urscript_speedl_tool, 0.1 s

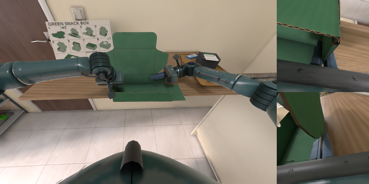R 80 312 461, -98 22 -4, -4 2 100, 2. L -121 327 399, 0 86 52, -100 1 -1, 6. Base. Camera 1263, 0 68 73, 100 0 0

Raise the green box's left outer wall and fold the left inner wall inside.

speedl(in_tool([0.000, 0.000, 0.000, 0.00, 0.00, 0.00]), a=5) # right
rq_move(255) # right
speedl(in_tool([0.000, 0.000, 0.000, 0.00, 0.00, 0.00]), a=5) # left
rq_move(255) # left
set_base([0.000, 0.000, 0.00])
